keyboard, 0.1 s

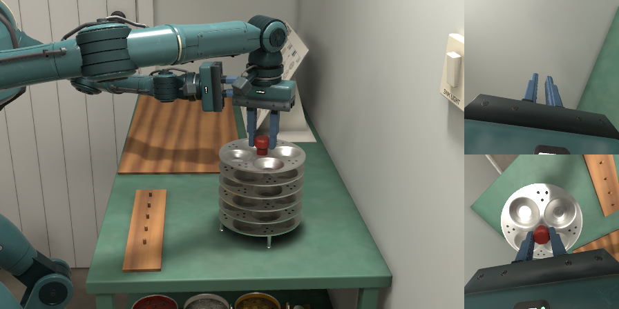R 66 433 1074, 1 100 1, -95 1 32, 30. L 55 404 1338, 99 -7 -15, 7 100 0, 16. Base. Camera 628, 1 40 92, 100 -2 0

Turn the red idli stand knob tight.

R> r2 x29
